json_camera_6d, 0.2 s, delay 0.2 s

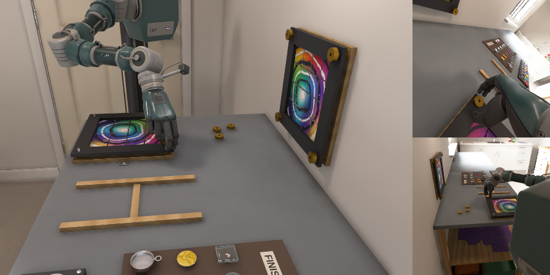R -108 9 863, -1 89 45, 40 42 -82, 43, tips 15 18 124, 24 75 125, 6 76 125, -10 41 66, -22 39 59. Base. Camera 452, 2 -89 -46
{"arm": {"position": [-0.108, 0.009, 0.863], "rotation": [0.916, -0.176, 0.360, 0.401, 0.416, -0.816], "gripper": 0.043, "thumb": [0.015, 0.018, 0.124], "index": [0.024, 0.075, 0.125], "middle": [0.006, 0.076, 0.125], "ring": [-0.010, 0.041, 0.066], "little": [-0.022, 0.039, 0.059]}, "base": [0.000, 0.000, 0.000]}

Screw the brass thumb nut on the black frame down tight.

{"arm": {"position": [-0.108, 0.010, 0.864], "rotation": [0.919, -0.166, 0.357, 0.394, 0.421, -0.817], "gripper": 0.031, "thumb": [0.015, 0.024, 0.124], "index": [0.024, 0.070, 0.125], "middle": [0.006, 0.069, 0.125], "ring": [-0.010, 0.040, 0.066], "little": [-0.021, 0.039, 0.059]}, "base": [0.000, 0.000, 0.000]}
